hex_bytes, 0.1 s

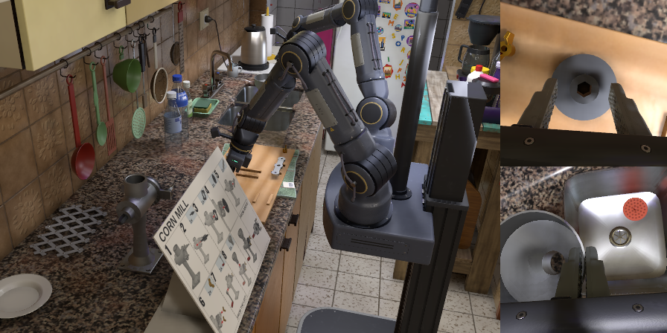R 100 645 2024, -50 86 5, 24 8 97, 4. L -56 803 1449, -36 93 4, 10 0 99, 52. Base. Camera 853, 1 46 89, 100 -3 0

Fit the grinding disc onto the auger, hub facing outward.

800800800800800800FFF7EF801835800800800912800800800
